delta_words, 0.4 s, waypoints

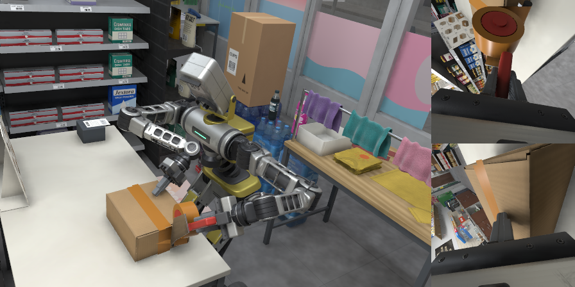R -118 839 1185, -55 56 -62, 48 82 32, 0. L 41 733 897, -80 55 23, 31 71 -63, 22. Base. Camera 956, 5 46 89, 99 -12 0

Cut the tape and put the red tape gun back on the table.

R down 6 near 1 tipaway 1 tipright 1 L right 4 up 6 away 11 tipnear 2 cw 2 tipright 1 close 22 B500500500
